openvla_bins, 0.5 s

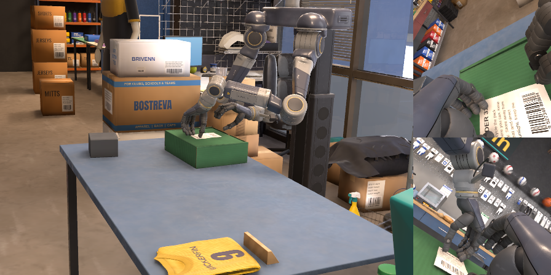R 66 -64 2204, -76 60 -25, -46 -77 -45, 44, tips 15 17 125, 21 77 125, 4 76 125, -12 76 122, -28 79 110. L -40 -18 2148, -4 97 24, 70 20 -69, 33, tips 12 -24 124, 21 -72 126, 4 -72 125, -13 -73 122, -27 -75 109. Base. Camera 1385, 3 -97 -23

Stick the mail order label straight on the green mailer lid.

100 98 155 138 152 108 255 128 113 127 128 144 127 128 145 128 128 147 127 129 143 122 130 119 126 128 128 128 94 131 131 128 128 128 128 128 128 128 128 128 128 128 128 128 128 128 128
